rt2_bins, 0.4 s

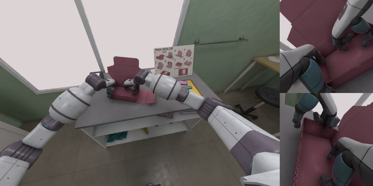R 767 -1 14, 1 1 -100, 75 66 1, 36, tips 22 20 143, 22 97 145, 9 55 93. L 755 150 52, 6 8 -100, -95 30 -3, 59, tips 21 -4 153, 21 -112 155, 9 -54 92. Base. Head -8 49. Camera 196 -12 636, 66 -9 -75, -14 -99 0

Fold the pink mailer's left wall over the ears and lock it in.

0 128 128 128 128 128 128 162 128 128 128 128 128 128 128 128 128 126 123 149 122 130 123 127 128 128 128 128 129 129 128 128 128 128 128 128 128 128
